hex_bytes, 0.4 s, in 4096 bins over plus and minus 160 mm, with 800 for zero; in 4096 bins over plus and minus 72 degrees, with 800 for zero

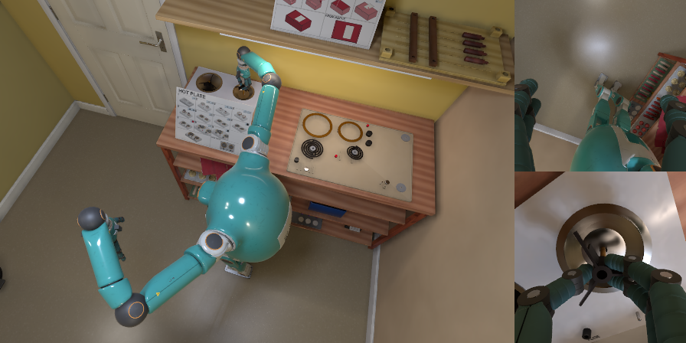R -39 1334 1272, -2 100 0, 72 2 -70, 11, tips 0 -15 146, 12 13 145, -12 14 147. L -471 1116 292, 0 100 0, -15 0 99, 126, tips 0 75 145, 12 -74 147, -12 -74 147. Base. Camera 2313, 3 89 46, 100 -3 0

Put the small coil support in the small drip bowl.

80180E857800800800FFF800800800800800800800800800800800800800800800000800800800800800800800800800800800800
